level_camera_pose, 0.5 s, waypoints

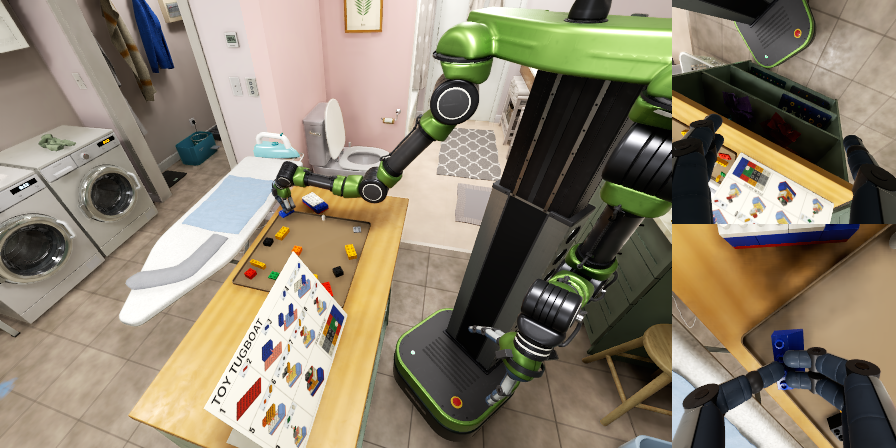R -277 825 1084, -4 100 4, 67 6 -74, 0, tips 0 -9 129, 12 8 130, -12 8 131. L 298 716 325, -24 92 31, -6 31 -95, 126, tips 0 75 145, 12 -74 147, -12 -74 147. Base. Camera 880, -4 65 76, 100 6 0
R431706521496600504567506426000t500500500i500500500m500500500 L575679331476592531494531405126t500500500i500500500m500500500 B500500500

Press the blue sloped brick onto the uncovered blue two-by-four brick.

R457700530494600508563509423000t500510493i500494496m500493496
